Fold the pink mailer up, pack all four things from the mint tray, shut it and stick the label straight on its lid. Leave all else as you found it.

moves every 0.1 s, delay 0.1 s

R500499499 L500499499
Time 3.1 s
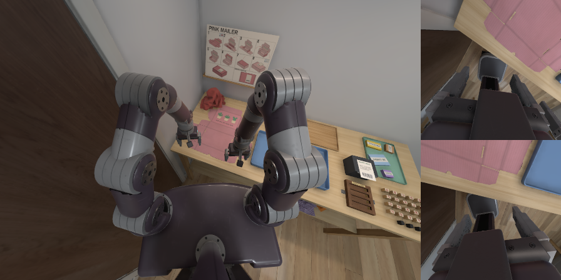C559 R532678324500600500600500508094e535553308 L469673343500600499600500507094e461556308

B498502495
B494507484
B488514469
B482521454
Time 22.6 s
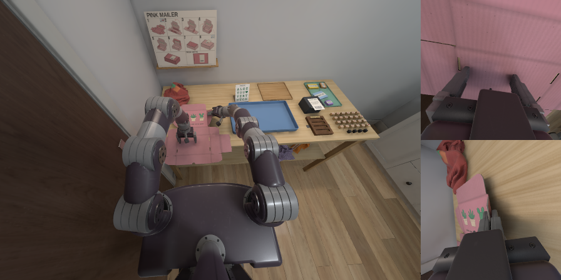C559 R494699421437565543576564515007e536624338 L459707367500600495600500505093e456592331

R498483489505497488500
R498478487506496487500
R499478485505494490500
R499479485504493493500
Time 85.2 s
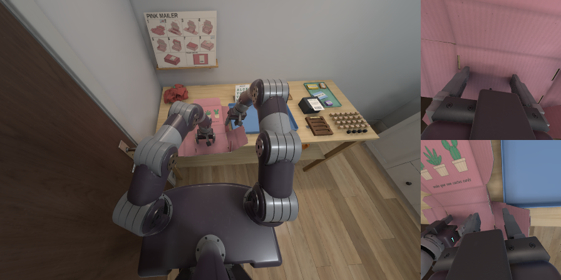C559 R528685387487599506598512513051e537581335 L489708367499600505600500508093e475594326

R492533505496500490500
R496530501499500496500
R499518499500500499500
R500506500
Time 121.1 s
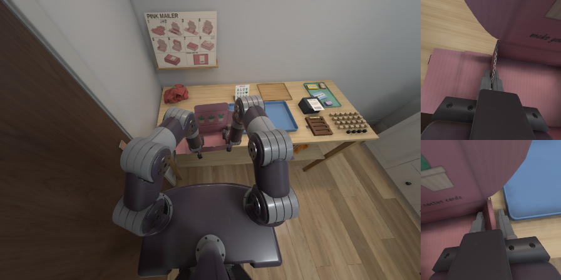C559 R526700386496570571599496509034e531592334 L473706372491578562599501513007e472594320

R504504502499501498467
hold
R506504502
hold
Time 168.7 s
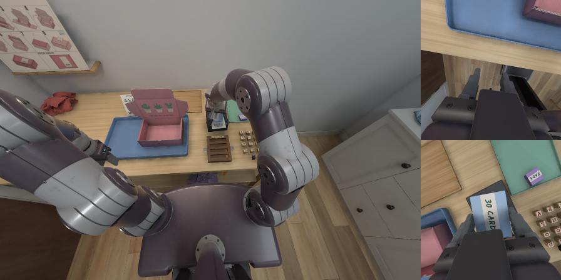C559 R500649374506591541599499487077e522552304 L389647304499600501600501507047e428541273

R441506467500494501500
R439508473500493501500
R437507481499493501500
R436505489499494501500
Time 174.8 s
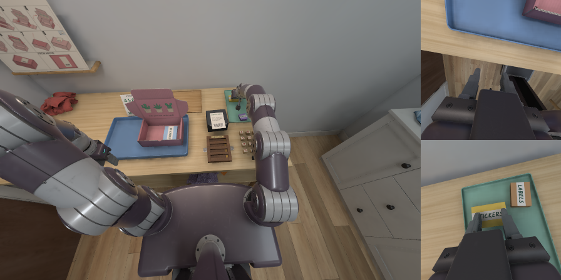C559 R542672437497579561600499505046e544595339 L389647304499600501600501507047e428541273

R507502484493500500500
R506501484493500500500
R505501487494500500500
R503501492
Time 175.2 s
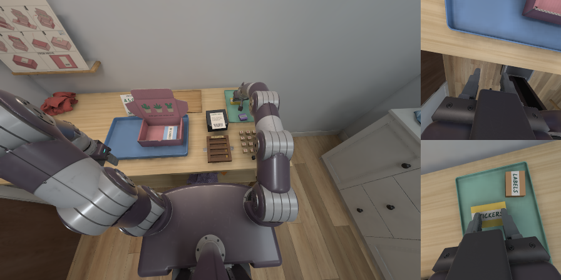C559 R544673431498584554600499505046e545591338 L389647304499600501600501507047e428541273

hold
hold
hold
R501496499
R500494499500501500540
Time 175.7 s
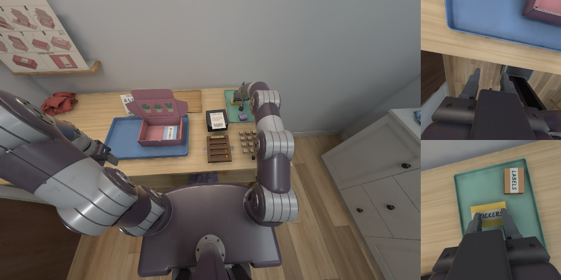C559 R544672430498585553600500505046e545591338 L389647304499600501600501507047e428541273

R498492498500501500540
R496494496500500501540
R497496497500500501513
R499499499
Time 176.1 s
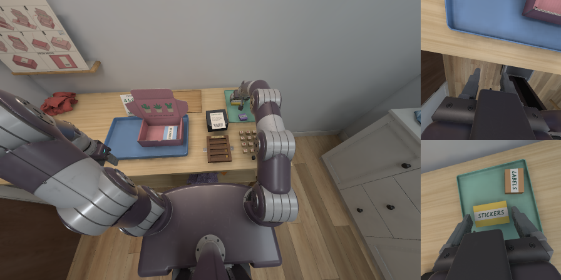C559 R543670429498585553600500504094e544588337 L389647304499600501600501507047e428541273

R500504500
R501510501
R501513501
R500511501
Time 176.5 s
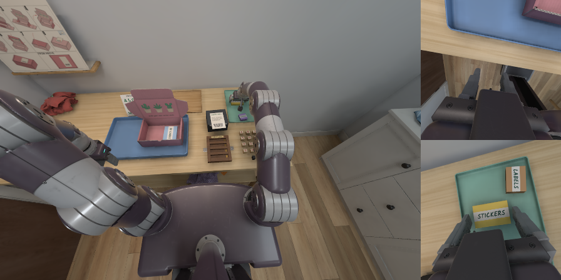C559 R543674430498585553600500504094e544592338 L389647304499600501600501507047e428541273

R500506500
R500501500
hold
R501499499500500500497
hold
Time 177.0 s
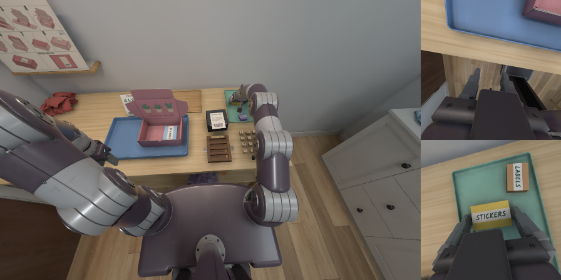C559 R543676430498585553600500504094e544593339 L389647304499600501600501507047e428541273

R500499499500500500497
R500499499
R500499499500500500497
hold
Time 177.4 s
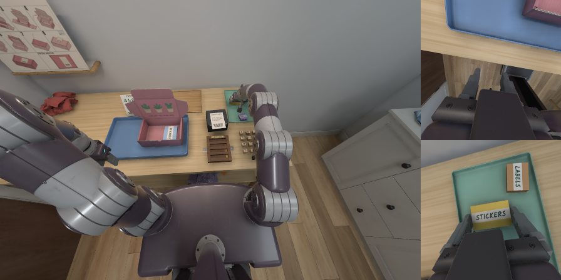C559 R543676430498585553600500504085e544593339 L389647304499600501600501507047e428541273

R501499499500500500497
hold
R500499499500500500497
hold
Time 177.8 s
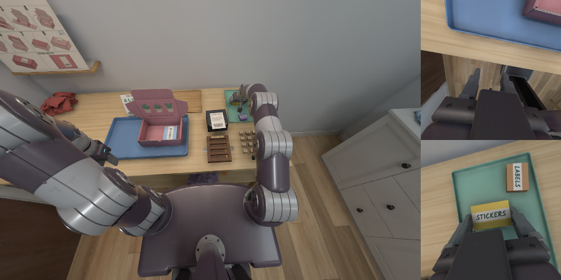C559 R543676430498585553600500504084e544593339 L389647304499600501600501507047e428541273

hold
R501499499500500500497
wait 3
R499478494499500500500
R497458488497500500500
R491451481496500500500
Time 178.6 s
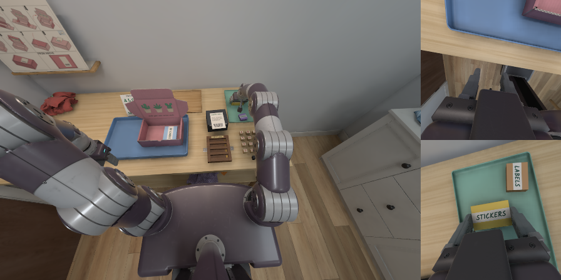C559 R543670429498585552600500504084e544586336 L389647303499600501600501507047e428541272

R483457474496500500500
R471468465496500500500
R461480457
R456487454497499499500
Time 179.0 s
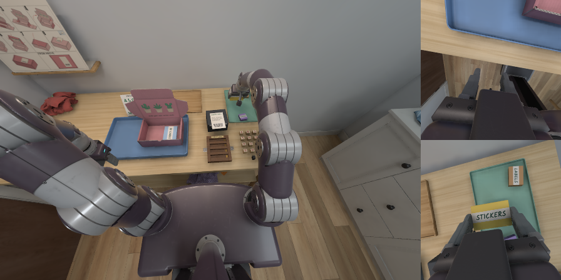C559 R533655416498588548600500504084e538568326 L389647304499600501600501507047e428541273

R455489453497499499500
R454491453497500500500
R453493453497500501500
R452494454
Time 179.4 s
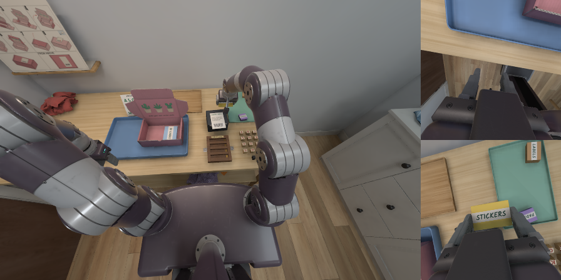C559 R514650397499589546600499505084e529558314 L389647304499600501600501507047e428541273

R451496456498499500500
R450499458498499500500
R449502459
R447504460
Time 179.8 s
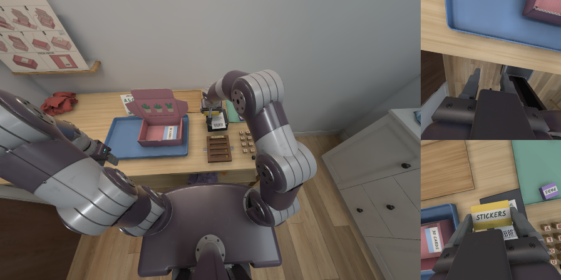C559 R493649379499590544600499505084e519555304 L389647304499600501600501507047e428541273

R446505462499499501500
R444504470501499501500
R442503478502499501500
R440502489503500501500
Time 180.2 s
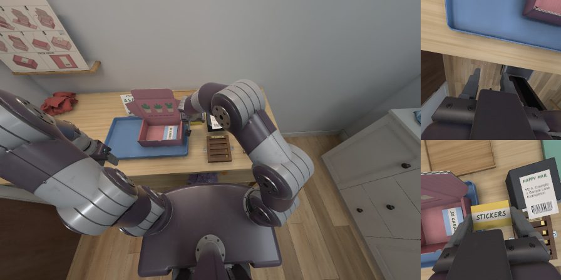C559 R470651365498589545600499506084e507558299 L389647304499600501600501507047e428541273

R440502498505500501500
R442506503505500501500
R448514506505500502500
R465529508
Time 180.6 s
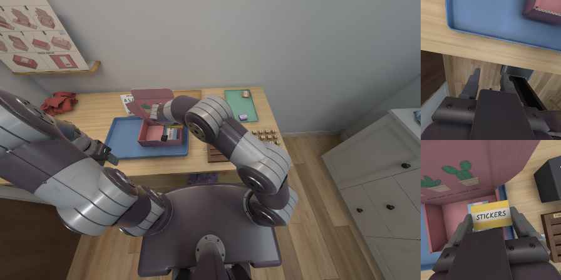C559 R445654365499586551600499505084e492571300 L389647304499600501600501507047e429541273

R482540509502499501500
R494539507
R498530503
R500516500
